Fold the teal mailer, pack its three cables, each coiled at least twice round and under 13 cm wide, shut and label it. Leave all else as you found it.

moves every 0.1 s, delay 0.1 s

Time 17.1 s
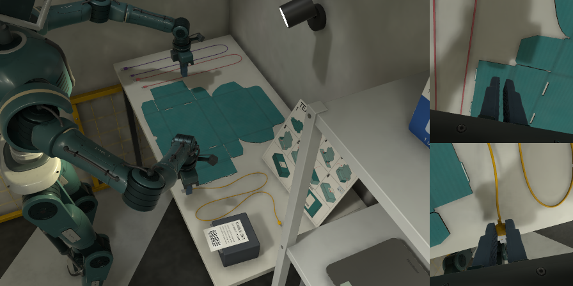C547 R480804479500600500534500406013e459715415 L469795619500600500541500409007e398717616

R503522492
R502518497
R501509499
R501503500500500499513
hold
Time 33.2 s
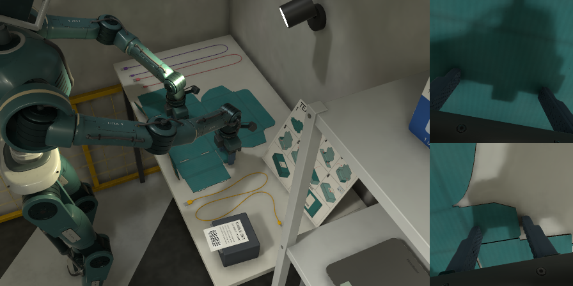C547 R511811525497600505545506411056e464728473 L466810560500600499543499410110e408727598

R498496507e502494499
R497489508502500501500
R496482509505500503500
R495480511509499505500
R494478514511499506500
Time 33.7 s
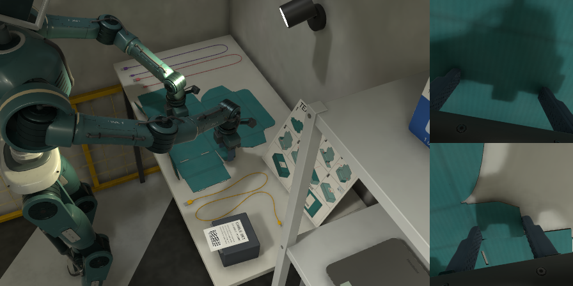C547 R510805527496600508545509411057e466724469 L466810560500600499543499410110e408727598

R492478517511500506500
R491480520510500505500
R492486518509499504500
R503498501508499499500
R514512482507500494500
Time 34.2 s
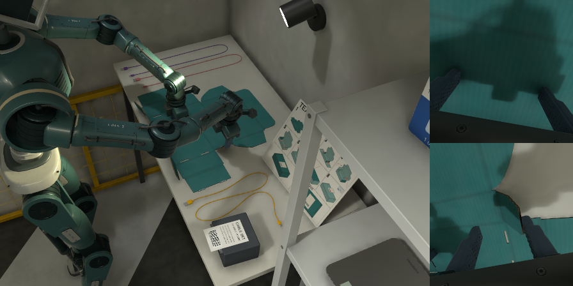C547 R507794533489597524545526414056e468723462 L466810560500600499543499410110e408727598

R515522479504500495500
R509527487502500498500
R504525499503500496500e497509498
R503518506504500492500
R500506508
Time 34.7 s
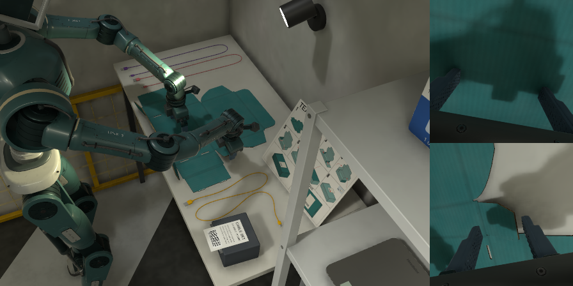C547 R512806527499595531547528416056e466728456 L466810560500600499543499410110e408727598

R497495509501500498496
R496486512
R494483515500500500490
R494485516497501499500
R494491516494501498489
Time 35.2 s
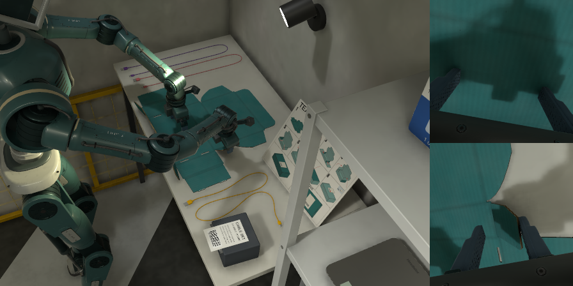C547 R509800532503595532548526416042e467725457 L466810560500600499543499410110e408727598

R495500514491502496500
R497507511488503494492
R499511507487503494500
R500511505488502495500
R501508502492501497500
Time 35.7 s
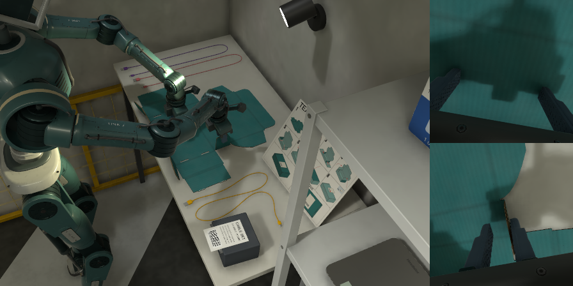C547 R507801538513598513546505411026e466723470 L466810560500600499543499410110e408727598

hold
hold
hold
R506503500500500500496
R510505499
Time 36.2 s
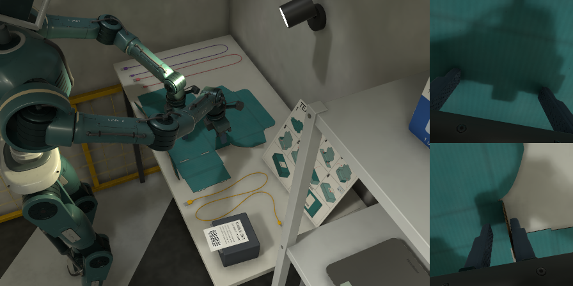C547 R507802538515599508546500411025e466723472 L466810560500600499543499410110e408727598

R508504499500500500496
hold
R502502501500500500496
hold
R501502501500500500496
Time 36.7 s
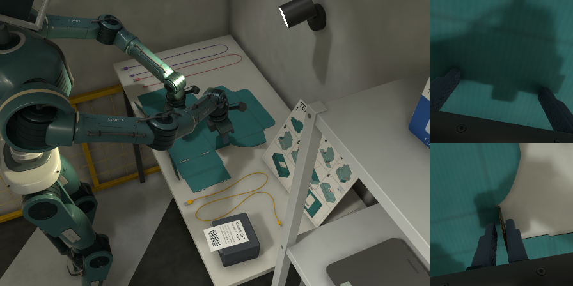C547 R509803538516598508546500411014e465724473 L466810560500600499543499410110e408727598

hold
R501501500500500501497
hold
R501501501500500500497
hold
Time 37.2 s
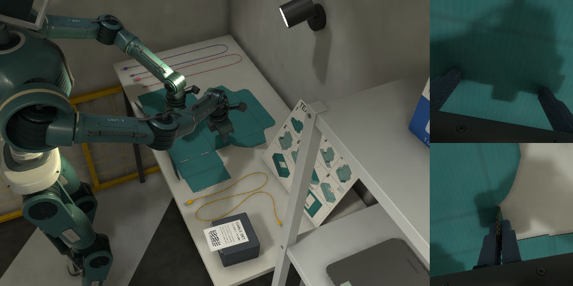C547 R509803537515599508546500411003e465724472 L466810560500600499543499410110e408727598

hold
R500501501501500500500
R496497499502500497500e505494486
R491494497504500493505e508490475
R485492494504500493500
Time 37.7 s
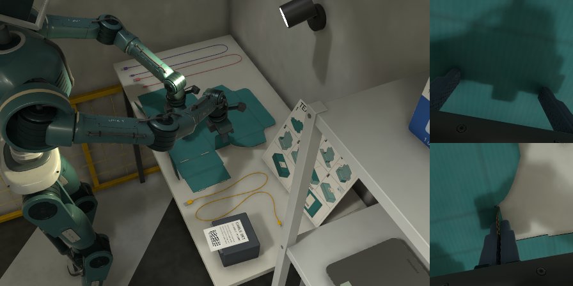C547 R509802537521597510546499411002e467722467 L466810560500600499543499410110e408727598

R481491493504500496500
R478493493502499499505
R475496493
R474500493500498503500
R473504493
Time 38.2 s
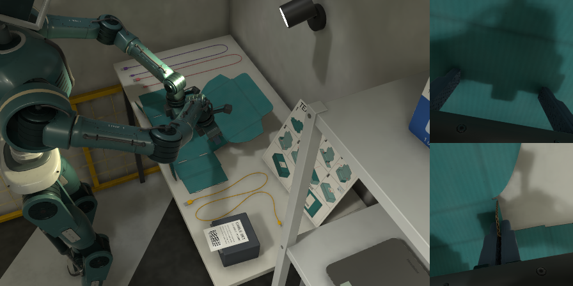C547 R501800532531594514544499410003e469720456 L466810559499600499540499408110e408727598

R473510493
R474514494
R476519494
R478522495e498507497
R481522497e498507500
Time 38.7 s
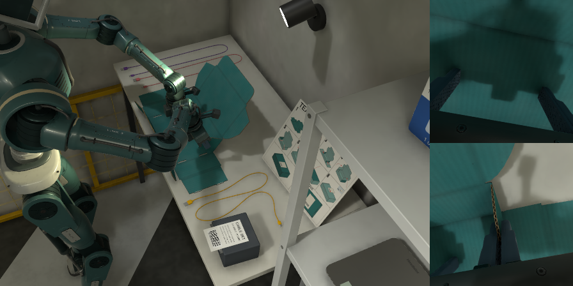C547 R492802528531594515544499410003e468722451 L465810559500600499540499408110e408727598

R484522498e498508501
R486523499
R489523500
R491523502
R493522502
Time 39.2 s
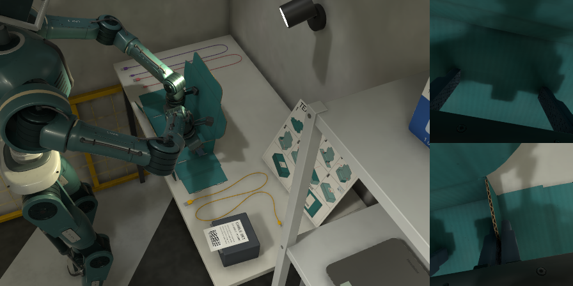C547 R488809526531594514543499410003e467725451 L465810559500600499540499408110e408728598

R495518503
hold
hold
L498494503501497500497
L495477504501497500482
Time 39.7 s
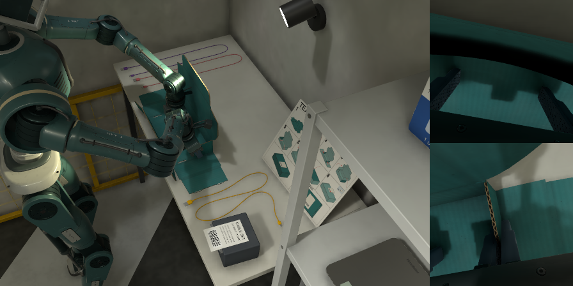C547 R487810526530594514544499410002e467725451 L465809560500600500541500409107e408727599

L492470505
L488475509500499500479e491484520
L486481511e490485519
L486483512500500501480e490485518
L486483512e488488518
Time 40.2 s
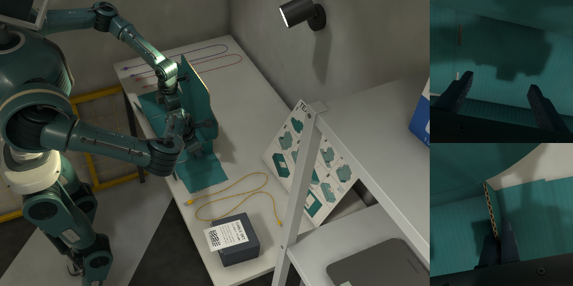C547 R487810526529594514545500410002e467725451 L458796564500600500542500409068e403719609

L486483511500500500480
L484485511
L480489509500500501480
L473494506
L466499504500500501480
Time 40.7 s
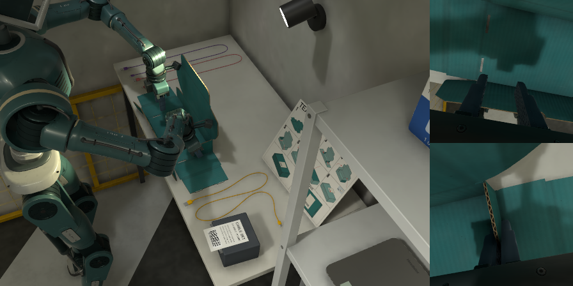C547 R487810526529594514545500410002e467725451 L446788568501600501542500409034e395715619

L462503503
L461504502499500501482
L460505501e477499514
L462508501500500500490e479501511
L472519501e485507506
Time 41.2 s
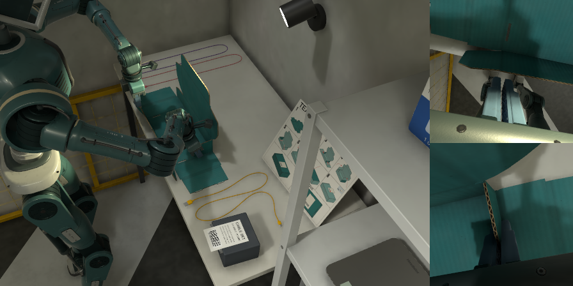C547 R487810526529594514545500410002e467725451 L425789569501600501542500409000e382715627

L483531503
L493530513
L501523525
L512513532
L523504533500500501500
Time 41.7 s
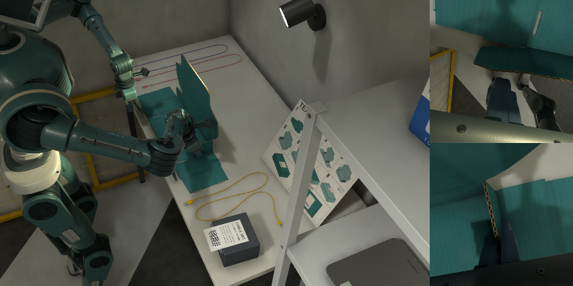C547 R487810526529594514545500410002e467725451 L421802577500600500542500409000e375719629

L533500527
L540500517e518497493
L542501501e529500486
L540501486e533504481
L533500473e532505479
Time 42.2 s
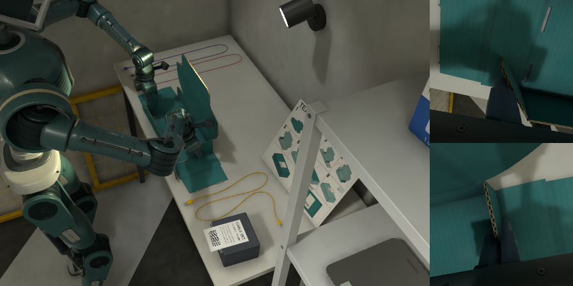C547 R487810526529595514544500410002e467725451 L441802582500600500542500409000e386718624

L523500465e528506479
L509501460e521506482
L497498462e514504487
L498481482e505491499
L505466506499500499500
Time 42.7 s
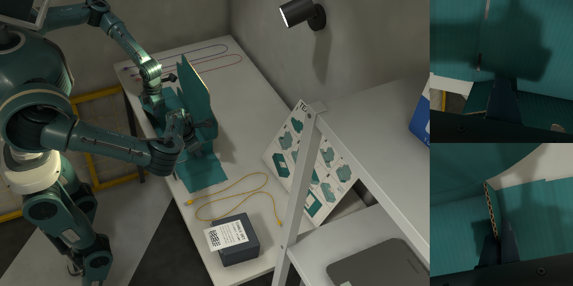C547 R487810526529595514544500410002e467725451 L445798565500600501542501409000e396719616

L509471526494501495500
L508486536489502490500
L506497542487502488500
L506502544487502488500
L507502545486502487500
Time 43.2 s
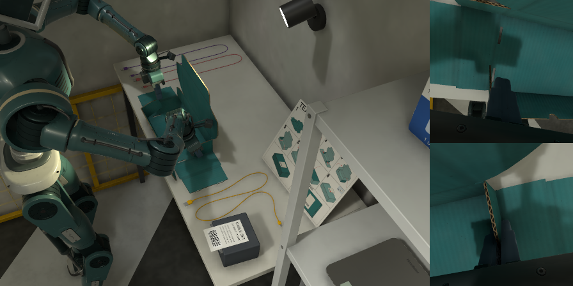C547 R487810526529595514544500410002e467725451 L449789583517597483538477410000e377715629

L507502545486502487500
L507502545487502487500
L510503543487502487500
L521508536489503487500
L532514528491503487500
